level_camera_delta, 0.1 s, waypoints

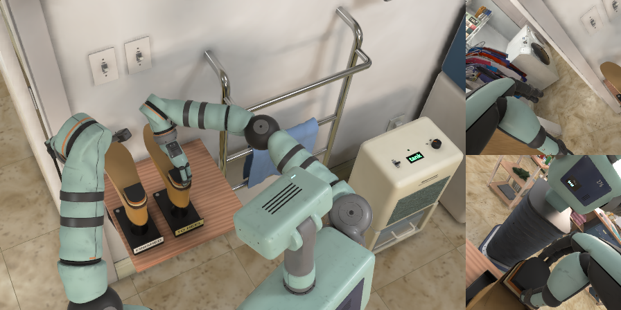R -96 1306 931, 2 100 -1, 50 -2 -86, 48, tips 13 8 104, 18 68 106, 3 68 105. L -277 908 659, 0 100 0, 73 0 -68, 81, tips 13 10 103, 18 -89 104, 3 -90 105. Base. Camera 1559, 3 79 61, 100 -4 0

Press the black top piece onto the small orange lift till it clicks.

R500506500500500500484t502540488i499474493m501485496 L499500500500500500500
